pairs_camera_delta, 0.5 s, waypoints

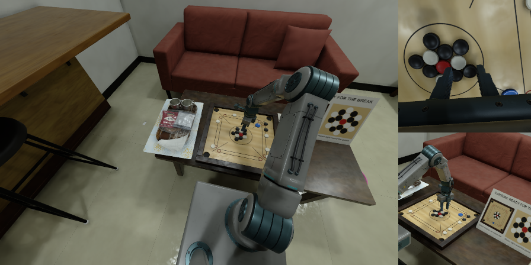R 294 -35 918, 0 58 81, 46 -72 52, 38. Base. Camera 1264, 0 -58 -82

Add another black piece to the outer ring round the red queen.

position x=+176 y=-37 z=+38 rotation rx=+0.1 ry=+12.7 rz=+17.8 | base forward=+0 left=+0 turn_left=+0.0
